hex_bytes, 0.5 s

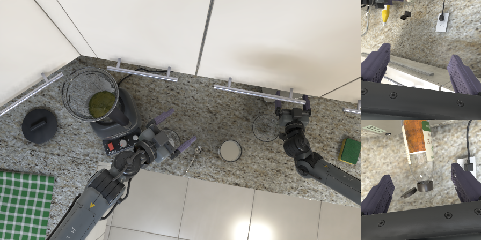R 441 1246 272, 7 34 94, -100 1 7, 94. L 15 986 122, 70 44 56, -63 0 78, 94. Base. Camera 1386, 1 99 14, 100 -1 0

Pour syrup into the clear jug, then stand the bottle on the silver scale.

done
